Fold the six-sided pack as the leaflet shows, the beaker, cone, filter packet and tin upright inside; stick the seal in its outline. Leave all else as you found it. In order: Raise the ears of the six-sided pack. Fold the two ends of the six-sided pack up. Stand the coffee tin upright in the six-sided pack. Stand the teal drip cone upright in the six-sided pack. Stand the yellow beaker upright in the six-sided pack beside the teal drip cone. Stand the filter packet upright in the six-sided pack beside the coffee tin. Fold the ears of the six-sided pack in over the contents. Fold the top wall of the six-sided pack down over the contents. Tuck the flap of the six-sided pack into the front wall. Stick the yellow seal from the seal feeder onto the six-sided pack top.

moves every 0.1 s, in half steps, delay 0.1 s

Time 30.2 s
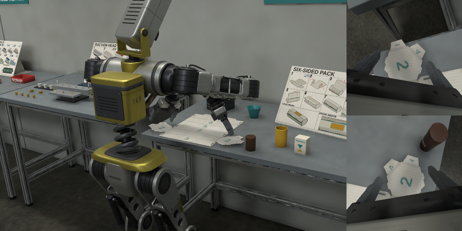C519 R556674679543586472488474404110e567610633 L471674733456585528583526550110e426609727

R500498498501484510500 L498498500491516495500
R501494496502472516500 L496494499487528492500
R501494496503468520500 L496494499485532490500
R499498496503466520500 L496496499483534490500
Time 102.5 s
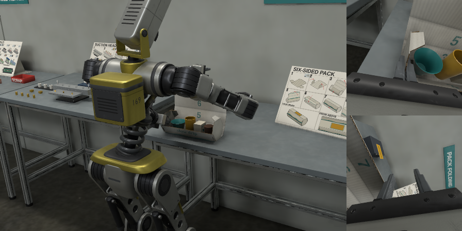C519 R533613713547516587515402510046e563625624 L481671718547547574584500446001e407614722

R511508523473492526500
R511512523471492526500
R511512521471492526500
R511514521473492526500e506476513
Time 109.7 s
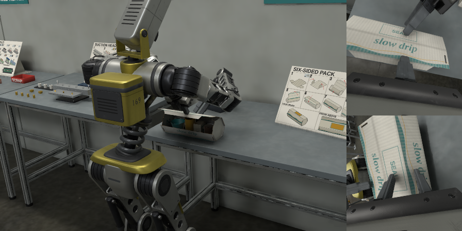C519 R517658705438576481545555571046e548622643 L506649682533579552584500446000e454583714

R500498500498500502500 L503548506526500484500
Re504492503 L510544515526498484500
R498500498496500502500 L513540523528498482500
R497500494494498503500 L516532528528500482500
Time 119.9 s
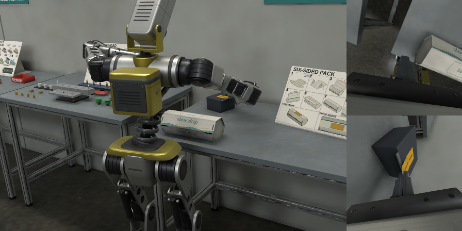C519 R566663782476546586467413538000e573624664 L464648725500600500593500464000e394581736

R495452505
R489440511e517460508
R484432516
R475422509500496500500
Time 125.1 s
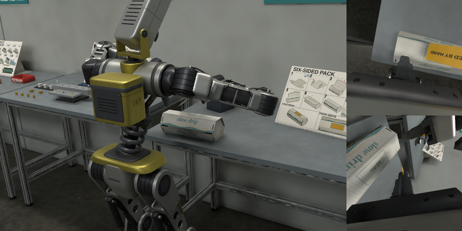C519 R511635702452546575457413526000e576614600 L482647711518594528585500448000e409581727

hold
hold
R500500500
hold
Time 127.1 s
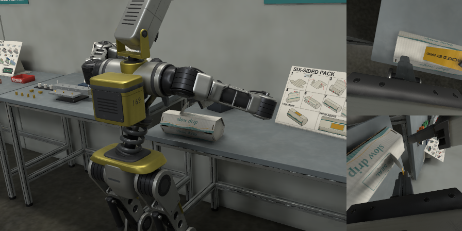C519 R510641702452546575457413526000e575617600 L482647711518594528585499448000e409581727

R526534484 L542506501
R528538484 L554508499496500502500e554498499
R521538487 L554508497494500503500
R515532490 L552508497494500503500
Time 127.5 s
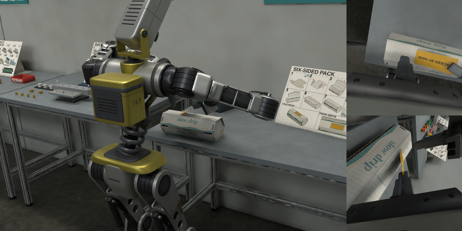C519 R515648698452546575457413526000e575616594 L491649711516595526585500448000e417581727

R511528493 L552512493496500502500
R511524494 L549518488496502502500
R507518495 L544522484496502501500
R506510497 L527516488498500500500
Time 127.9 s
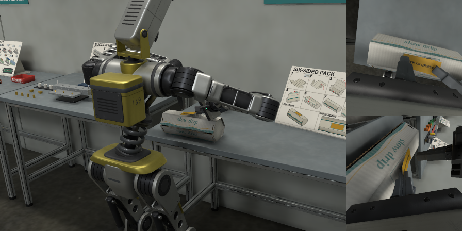C519 R518653697452546575457413526000e575616592 L502652709514596523585500447000e429583725

R502504500
hold
hold
hold
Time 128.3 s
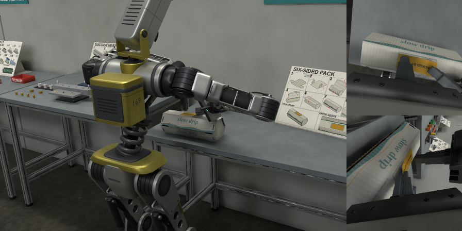C519 R518654697452546575457414526000e575616592 L504653708514597522585500447000e433585725

hold
R500498502 L498498502
hold
R500500502
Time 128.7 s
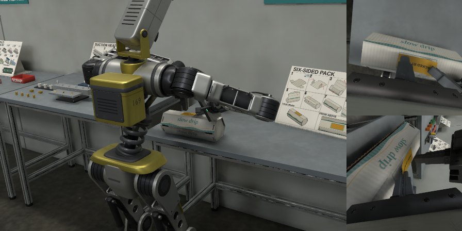C519 R518654697452546575457413526000e575616592 L504653708514597522585500447000e432585725

hold
hold
L500514500
R500500500 L498524502
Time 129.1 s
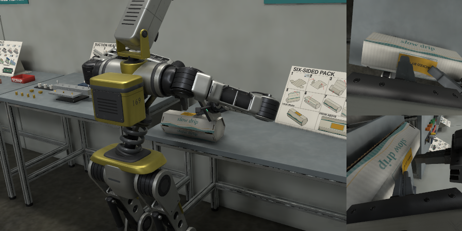C519 R518654697452546575457414526000e575616592 L504653708514597522585500447000e432584725

L498524500
L498516500
L500510500
L500508500
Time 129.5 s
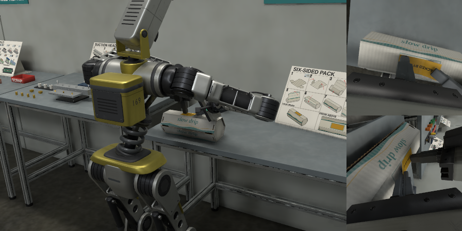C519 R518654697452546575457413526000e575616592 L504657708514596522585500447000e432587725

R500502500 L502502500
L506496497
L521494487e523488493
L532494480e535494489
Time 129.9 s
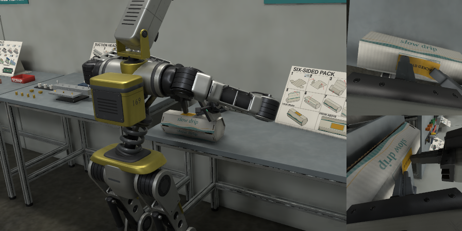C519 R518655697452546575457414526000e575617592 L505656708514597522585500447000e433587725

L526504484e529502490
R500502502 L511514493
L502510500
R500498502500500500514
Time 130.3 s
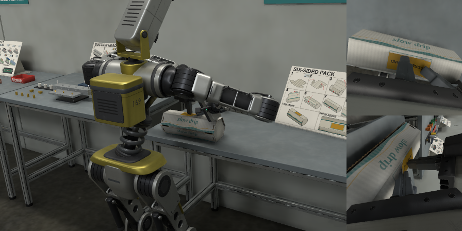C519 R518655697452546574457413526000e575617592 L509657705514596523585500447000e438586723

R500498500500500500513
R502496500
hold
R506502497
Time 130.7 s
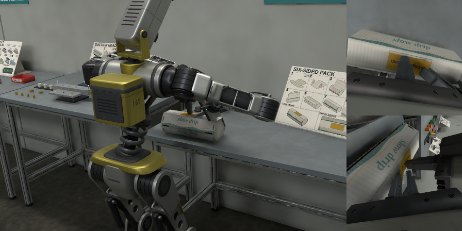C519 R517654697452546574458413526013e575617592 L509657705514596522585500447000e438586723

R517500490
R530498482
R545488474
R556476466
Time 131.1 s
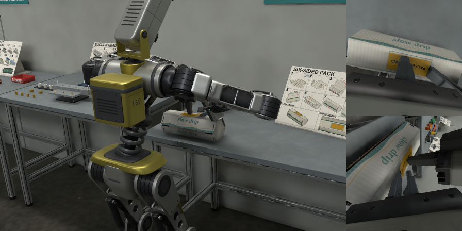C519 R522653694452546574458413527013e576614590 L509657705514596522585500447000e438586723

R560466464 L500500498
R558458466500500500523e501462445 L505494495
R554454467e498464450 L521492487
R548454470e496468454 L532496482
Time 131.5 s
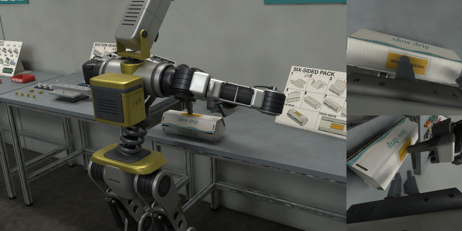C519 R535645687452547575457414527031e577606578 L510656704514597522585500447000e439586723

R530472480 L524506485
L511512493
L502510500
hold
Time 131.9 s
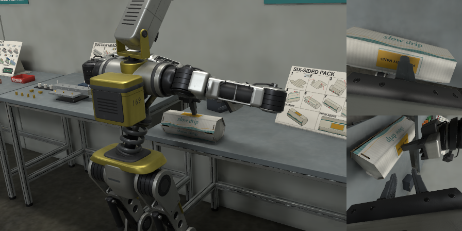C519 R540640683452547575457414527036e577602572 L514657702514597522585500447000e444587720

L502500500
L506494497
L521492487
L532494480
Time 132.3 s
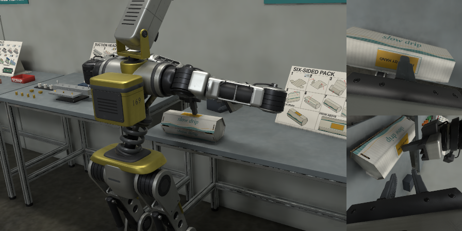C519 R540640683452547575457414527036e577602572 L516656701514597522585500447000e445587720

L524506485
L511514493
L502512498
L502506500
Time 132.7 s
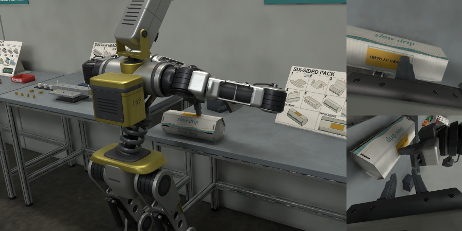C519 R540640683452547575457414527036e577602572 L520657699514596522585500447000e449588718

L502496500
L496482499500500498530
L471462494507500495500
L440448488515500490500
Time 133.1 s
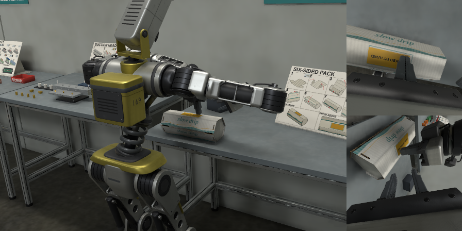C519 R540641683452547575458414527036e577602572 L519654698514596523585500447016e449587718

L417458483521500487500
L404476478521500487500e450470517
L398486477519500489500e451472514
L402486478519500489500
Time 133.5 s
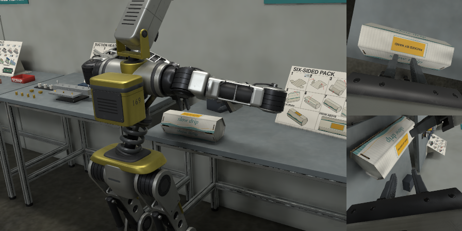C519 R540640683452546575458414527036e577602572 L501647694523590536585499447030e439580722

L438492488
L477498497504498499500
hold
hold
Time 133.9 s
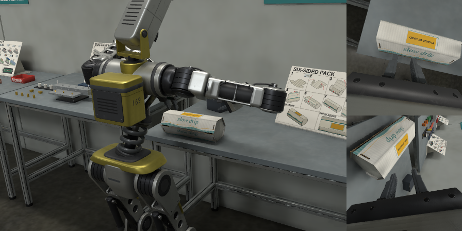C519 R540640683452547575458414527036e577602572 L490645692527587542585500447030e433577724

L500500500500500500500
hold
R502502500
hold
hold
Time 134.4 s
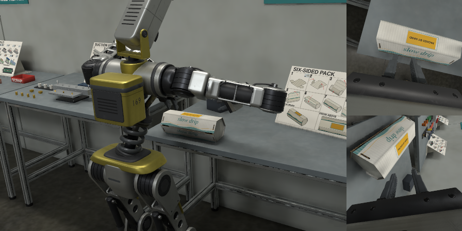C519 R540641683452547575457414527036e577602572 L490645692526587542585500447030e433577724

hold
hold
hold
hold
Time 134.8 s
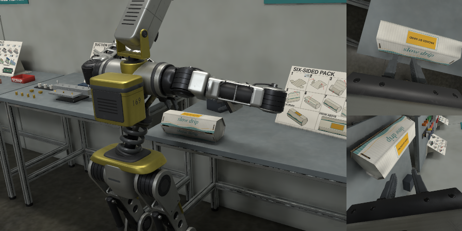C519 R540641683452547575457414527036e577602572 L490645692526587542585500447030e433577724

hold
hold
hold
hold
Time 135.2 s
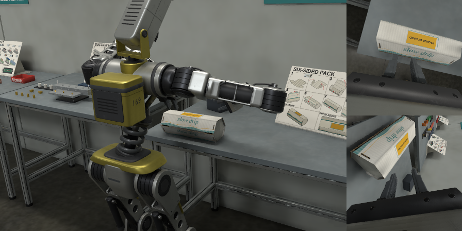C519 R540641683452547575457414527036e577602572 L490645692526587542585500447030e433577724

done
